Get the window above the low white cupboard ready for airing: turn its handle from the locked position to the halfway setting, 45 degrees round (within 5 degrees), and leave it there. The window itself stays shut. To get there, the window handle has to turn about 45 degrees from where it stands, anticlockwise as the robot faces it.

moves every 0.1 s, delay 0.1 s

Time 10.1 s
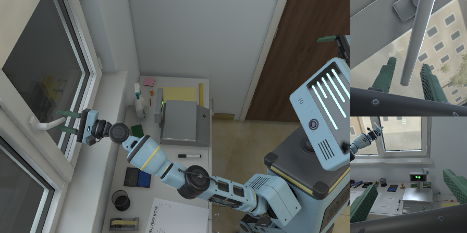C555 R660717484401507491490485598110e736787487 L400701387403479515526432569042e517740345

L508501498500500500540
L516502498500500500540
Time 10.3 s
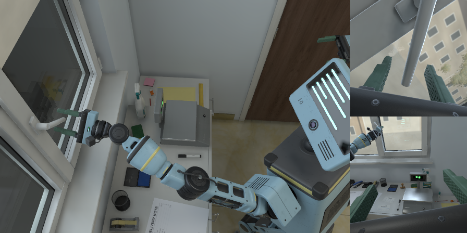C555 R659717484401507491490485598110e736787487 L401702387403479515526432569070e516740342

L525503496500500500540
L532504494
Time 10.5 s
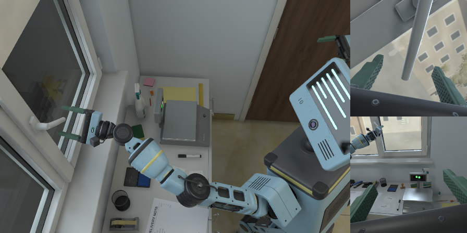C555 R660717484401507491490485598110e736787487 L404702387403479515526432569082e516740338

L538502493
L542500494
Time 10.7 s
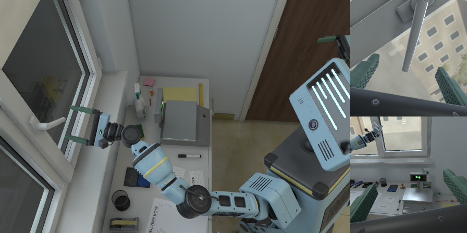C555 R660717484401507491490485598110e736787487 L414703385403479515525432569109e517741324

L541498494
L536496495
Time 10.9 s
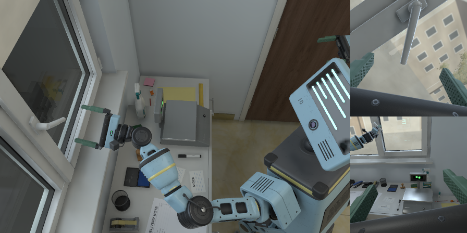C555 R660717484401507491490485598110e736787487 L423703383403479515526432568110e519742316

L527495496
L518495497
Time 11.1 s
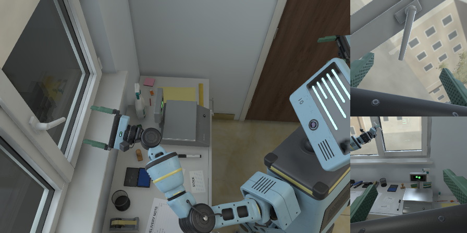C555 R660717484401507491490485598110e736787487 L429702382403479515526432569110e519743312

L509497499
hold
